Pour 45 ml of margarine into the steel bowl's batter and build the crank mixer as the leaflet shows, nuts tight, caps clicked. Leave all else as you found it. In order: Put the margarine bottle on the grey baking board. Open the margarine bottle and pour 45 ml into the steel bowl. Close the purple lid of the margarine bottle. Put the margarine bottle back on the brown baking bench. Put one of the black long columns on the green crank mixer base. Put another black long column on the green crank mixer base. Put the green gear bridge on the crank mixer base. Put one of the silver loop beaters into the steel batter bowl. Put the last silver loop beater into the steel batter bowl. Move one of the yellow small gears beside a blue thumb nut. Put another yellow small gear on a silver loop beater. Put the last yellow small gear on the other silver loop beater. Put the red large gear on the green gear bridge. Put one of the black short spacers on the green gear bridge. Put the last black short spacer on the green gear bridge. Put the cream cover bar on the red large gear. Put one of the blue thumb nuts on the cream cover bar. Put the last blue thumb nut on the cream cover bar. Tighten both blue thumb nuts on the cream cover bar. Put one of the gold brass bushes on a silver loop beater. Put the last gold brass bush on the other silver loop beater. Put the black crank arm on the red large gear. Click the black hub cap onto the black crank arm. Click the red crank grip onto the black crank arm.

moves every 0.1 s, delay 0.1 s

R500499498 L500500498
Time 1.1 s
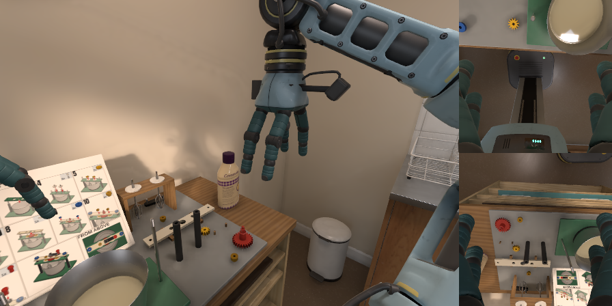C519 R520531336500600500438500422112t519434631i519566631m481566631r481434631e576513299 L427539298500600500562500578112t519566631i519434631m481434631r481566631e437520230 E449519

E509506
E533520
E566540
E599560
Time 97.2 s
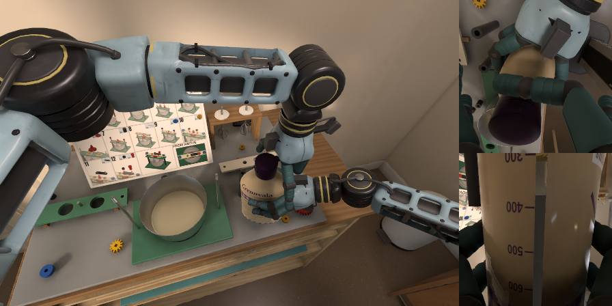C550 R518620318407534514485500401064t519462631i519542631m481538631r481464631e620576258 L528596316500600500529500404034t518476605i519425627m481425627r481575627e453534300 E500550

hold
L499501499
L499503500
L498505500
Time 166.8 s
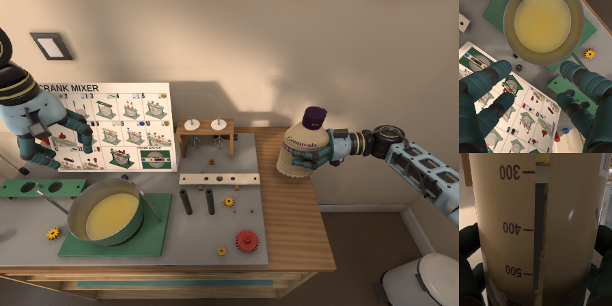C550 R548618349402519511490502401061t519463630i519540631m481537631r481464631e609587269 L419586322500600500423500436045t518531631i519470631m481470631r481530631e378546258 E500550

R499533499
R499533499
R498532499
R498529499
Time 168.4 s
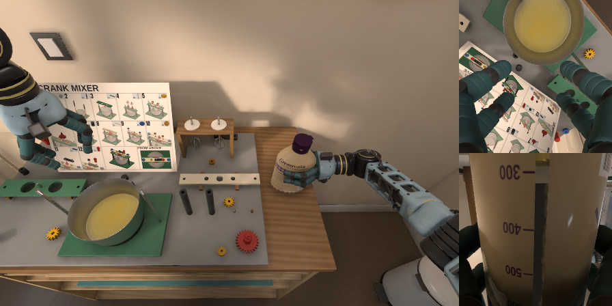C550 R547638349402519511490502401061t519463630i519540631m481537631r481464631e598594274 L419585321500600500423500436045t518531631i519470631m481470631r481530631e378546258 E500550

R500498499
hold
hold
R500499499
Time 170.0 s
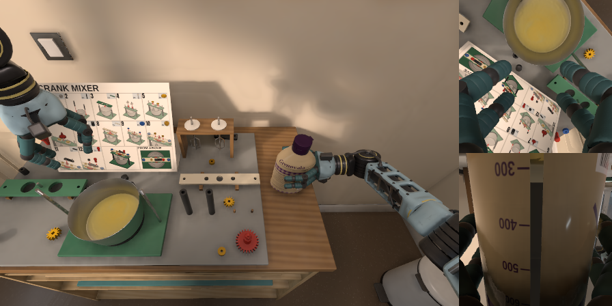C550 R547638349402519511490502401104t519441631i519560631m481559631r481442631e598594274 L419586322500600500423500436045t518531631i519470631m481470631r481530631e378546258 E500550

hold
hold
R502499498
R511498497
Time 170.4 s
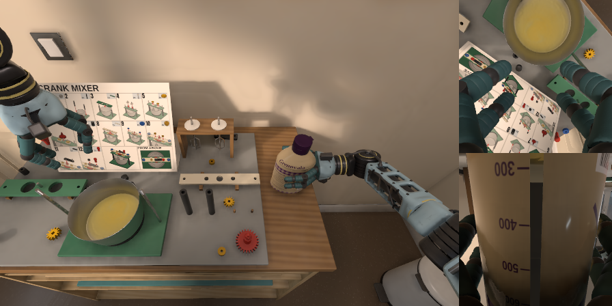C550 R547638349402519511490502401100t518442631i519558631m481558631r481441631e598594274 L419586322500600500423500436045t518531631i519470631m481470631r481530631e378546258 E500550

R521496496
R530494495
R535493494
R537490494
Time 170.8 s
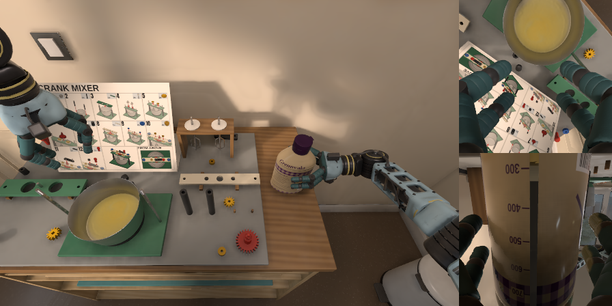C550 R557636348403520511489502401100t518442631i519558631m481558631r481441631e601592273 L419586322500600500423500436045t518531631i519470631m481470631r481530631e379546258 E500550

R537487494
R532487494
R525489495
R514493496
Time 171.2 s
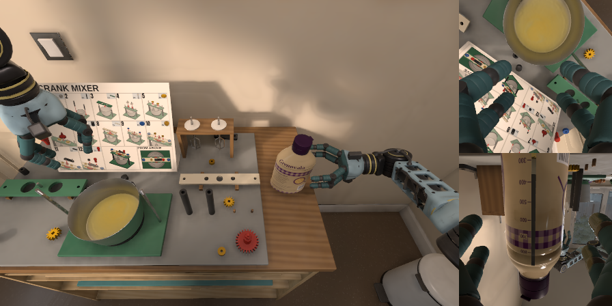C550 R567633346403520511489502401100t518442631i519558631m481558631r481441631e604589273 L419586322500600500423500436045t518531631i519470631m481470631r481530631e378546258 E500550

hold
hold
hold
hold
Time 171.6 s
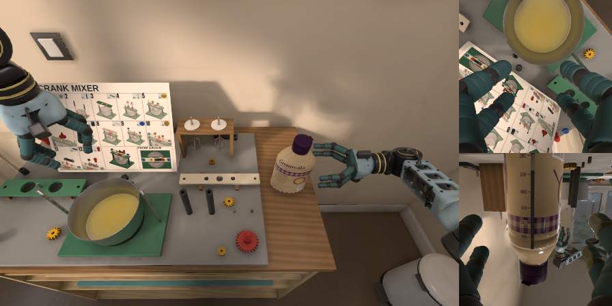C550 R570632346402519511490502401100t518442631i519558631m481558631r481441631e604589273 L419586322500600500423500436045t518531631i519470631m481470631r481530631e378546258 E500550

hold
R499499499
hold
hold
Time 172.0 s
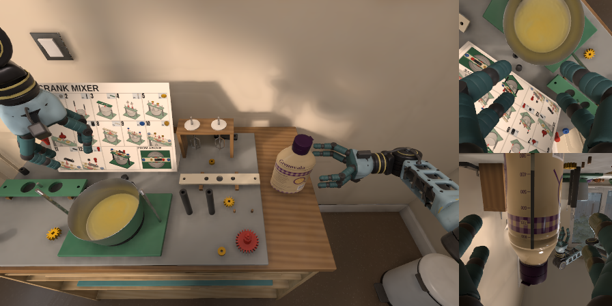C550 R570632346402519511490502401100t518442631i519558631m481558631r481441631e604589273 L419586322500600500423500436045t518531631i519470631m481470631r481530631e378546258 E500550

R500499498
R501497497500500496500
R502495495499500491500
R505493493499500486500
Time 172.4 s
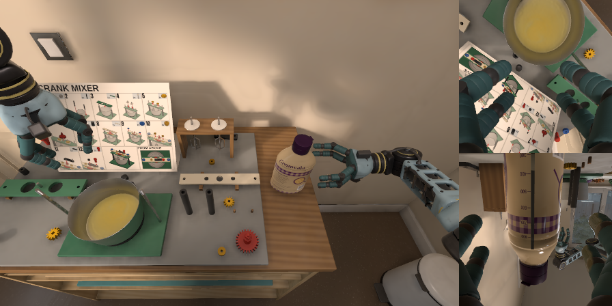C550 R570631346403524510490502401100t518442631i519558631m481558631r481441631e606588271 L419586322500600500423500436045t518531631i519470631m481470631r481530631e378546258 E500550

R506491491498500483500
R506491490498500482500
R506491490497500482500
R506491491497500482500
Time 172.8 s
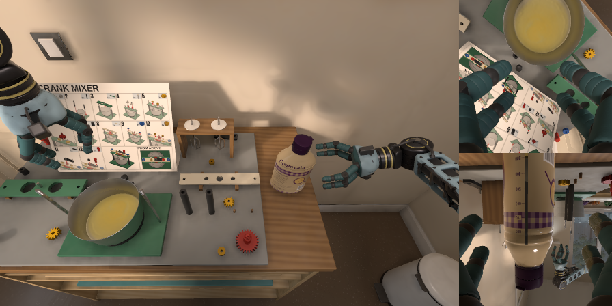C550 R572629343410542510490502401100t518442631i519558631m481558631r481441631e615581264 L419585322500600500423500436045t518531631i519470631m481470631r481530631e378546258 E500550

R506491492498500482500
R504492494498499485500
R503494495499499489500
R502496497499500493500
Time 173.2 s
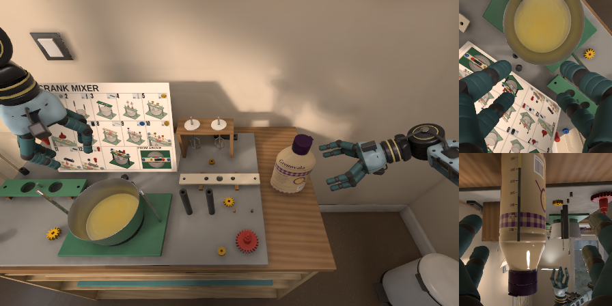C550 R574627341421561508491501400100t518442631i519558631m481558631r481441631e619575262 L419586322500600500423500436045t518531631i519470631m481470631r481530631e378546259 E500550

hold
R500499498500500499500
hold
hold
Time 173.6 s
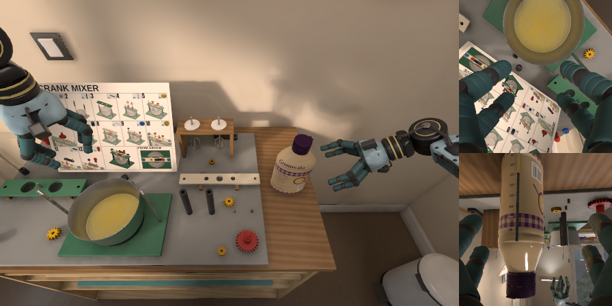C550 R575626340423563508490500400100t518442631i519558631m481558631r481441631e620574261 L419586322500600500423500436045t518531631i519470631m481470631r481530631e378546259 E500550

L506504498500495500500i500501500r500499500
L513509498500489500500t500490498i500516496m500515496r500484496
L520514498500484500500t500498500i500502500m500502500r500498500
L523515498500481500500t500485497i500522494m500522494r500478494
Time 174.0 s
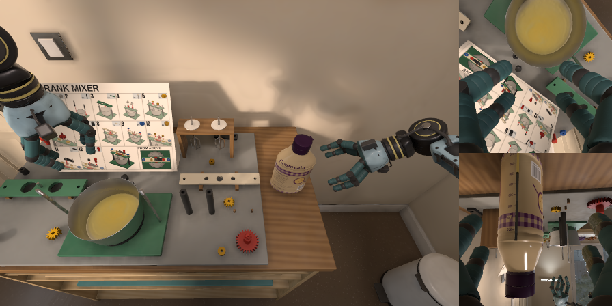C550 R574626340423563508491501400100t518442631i519558631m481558631r481441631e620574261 L422588322500600500429500430033t518526630i519476630m481476630r481524630e379547260 E500550

L523514497500479500500t500503501i500494501m500495501r500505501
L522512497501478500500r500507501
L521510497501478500500m500489503
L520509498500478499500r500506501
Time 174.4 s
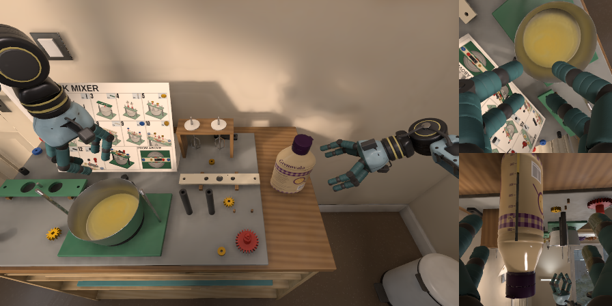C550 R574626340423563508491500400100t518442631i519558631m481558631r481441631e620574261 L430593321499600500449500414035t518526631i519475630m481476630r481524630e381547264 E500550

L520509498500478499500i500498501
L520509498500478499500
L520509497500479500500
L520508497500479500500e507497512
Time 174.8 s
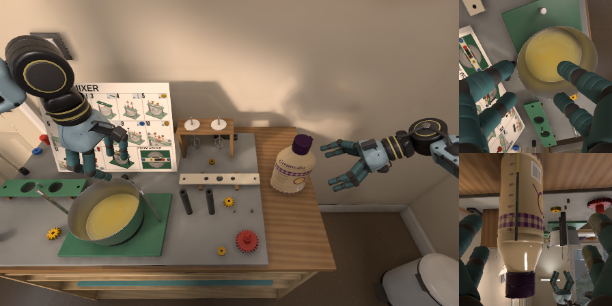C550 R574626340423563508491500400100t518442631i519558631m481558631r481441631e620574261 L438597321500600499478499402040t518528631i519472631m481472631r481528631e383547268 E500550

L520508498501478500500
L520508498501478499500
L520509498500478499500
L520509497500478499500
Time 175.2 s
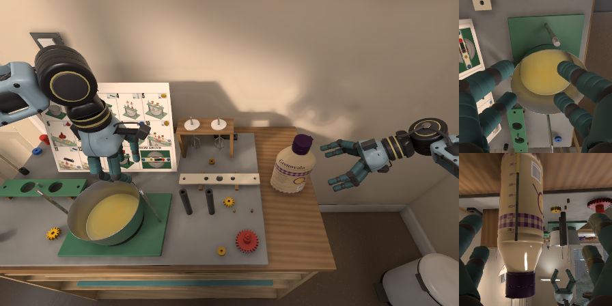C550 R574626340423563508491501400100t518442631i519558631m481558631r481441631e620574261 L446600320500600500505500400040t518528631i519472631m481472631r481528631e386546273 E500550

L519509497500478500500
L519509497501478500500
L520509498501479500500
L520509498500479500500
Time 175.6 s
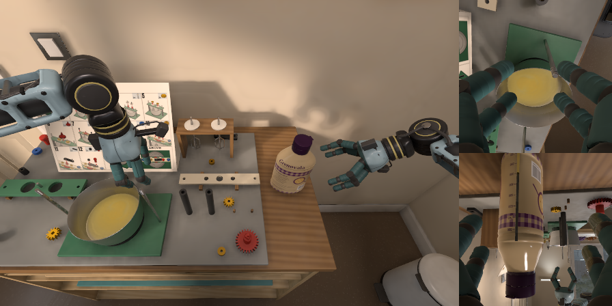C550 R574626340423563508491501400100t518442631i519558631m481558631r481441631e620574261 L453603320500600500532500405040t518528631i519472631m481472631r481528631e389547277 E500550

L520512498500478500500e513499515
L521516498500478499500
L522526497501479499500
L523535497500480499500
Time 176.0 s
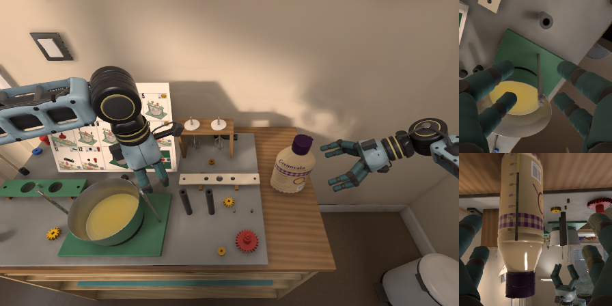C550 R574626340423563508491500400100t518442631i519558631m481558631r481441631e620574261 L460608319499600500553500415040t518528631i519472631m481472631r481528631e394548283 E500550

L520537497500483500500
L515532498500486500500
L509519498
L503508498501496499500
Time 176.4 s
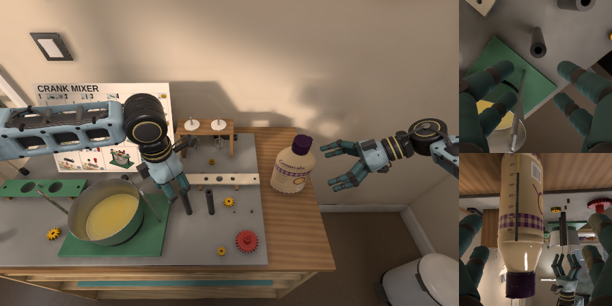C550 R574627340423563508491500400100t518442631i519558631m481558631r481441631e620575261 L467621319499600499570500429040t518528631i519472631m481472631r481528631e399553287 E500550

hold
hold
L499500499
hold
